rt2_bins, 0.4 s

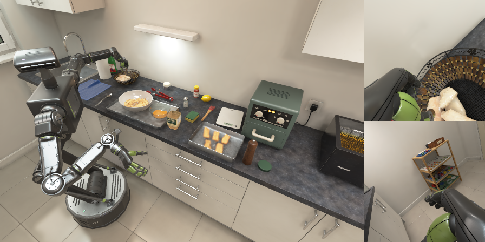R 486 -419 111, 90 -4 -43, -4 -100 0, 96, tips 15 -12 123, 21 106 124, 4 106 126, -13 107 121, -27 101 104. L 349 724 107, -16 6 -99, -68 -73 7, 18, tips 15 -24 124, 15 -71 125, 7 -43 74, -10 -40 66, -22 -39 60. Base. Camera 541 -1089 911, 15 76 -63, 98 -19 1

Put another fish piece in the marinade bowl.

0 129 128 128 128 128 128 0 128 128 128 128 128 128 128 128 128 128 128 128 128 128 128 139 119 117 139 128 158 200 128 128 128 128 128 128 128 128 128 128 128 128 128 128 128 128 128 128
